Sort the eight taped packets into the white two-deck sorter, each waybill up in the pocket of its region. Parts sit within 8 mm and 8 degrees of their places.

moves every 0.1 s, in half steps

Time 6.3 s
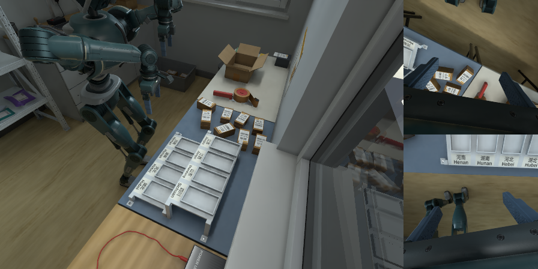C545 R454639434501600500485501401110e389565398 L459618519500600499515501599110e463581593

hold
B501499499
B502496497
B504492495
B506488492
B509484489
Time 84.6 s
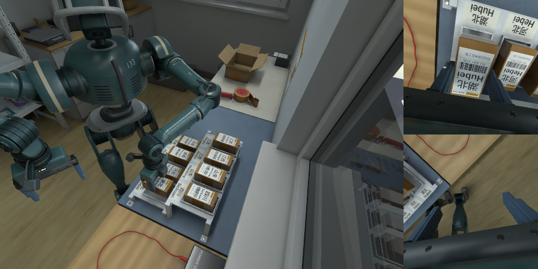C545 R403639332501600500420501441110e332565353 L462681361500600499540501591055e511614419

L500552500
L500552500
L499548501
L500538500
L500524500
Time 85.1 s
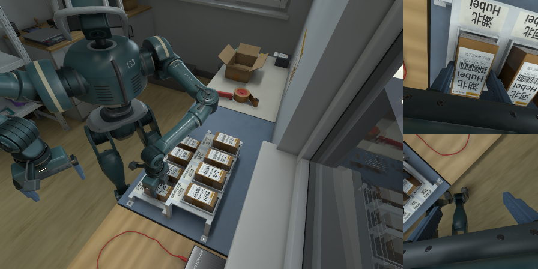C545 R403639332501600500420501441110e332565353 L462693361500600499540501591055e509621419

L500512500500498500521
hold
hold
hold
hold
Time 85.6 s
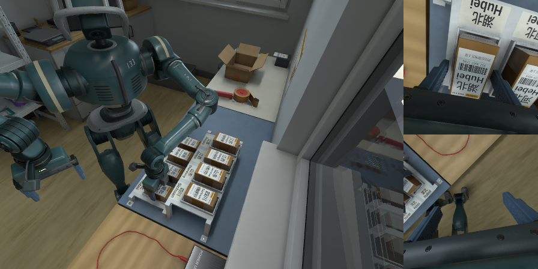C545 R403639332501600500420501441110e332565353 L462694361500600499540501592076e509622419

hold
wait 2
L500486500
L500466500
L500436500
L497412500
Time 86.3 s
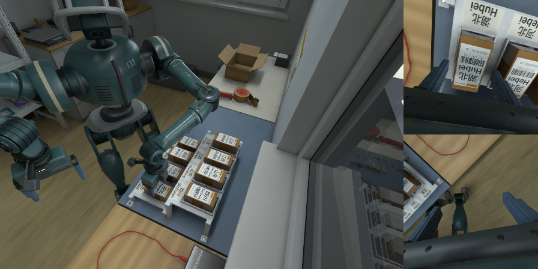C545 R403639332501600500420501441110e332565353 L462687361500600499540501592076e510618419

L493398501
L487392504
L482390507
L476392510
L463398514
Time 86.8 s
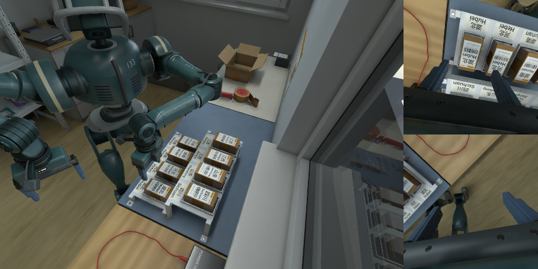C545 R403639332501600500420501441110e332565353 L458656363500600499540501592076e510604419

L451406521
L432422528e475452486
L419442533e466460480
L419468533e463474477
L429492528e469488480
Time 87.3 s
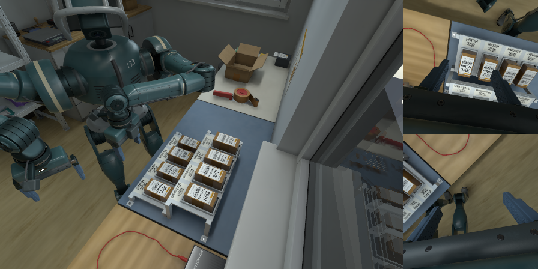C545 R403638332501600500420501441110e332565353 L439641371500600499540501592076e503593414

L455512520
L480520509
L494516503
hold
hold
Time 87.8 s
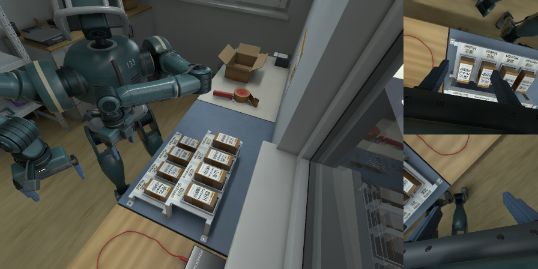C545 R403639332501600500420500441110e332565353 L435644373500600499540501592076e500594412

hold
hold
hold
hold
hold
